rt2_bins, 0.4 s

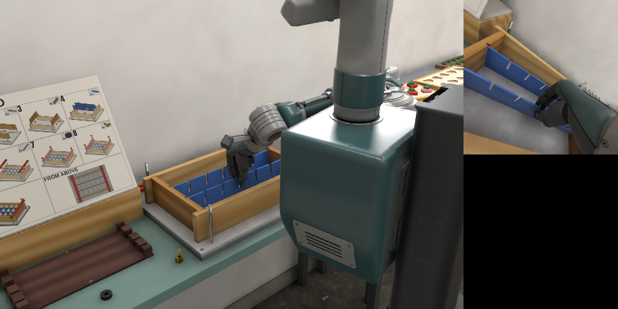R 461 -200 61, 2 -3 -100, 96 -28 3, 3, tips 14 37 125, 21 54 125, 4 57 126, -10 40 66, -21 39 59. Base. Camera -253 630 660, 60 -67 -43, -76 -65 -3

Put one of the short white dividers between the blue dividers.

0 129 125 147 128 128 126 219 128 123 128 128 132 128 129 131 128 128 128 128 128 128 128 128 128 128
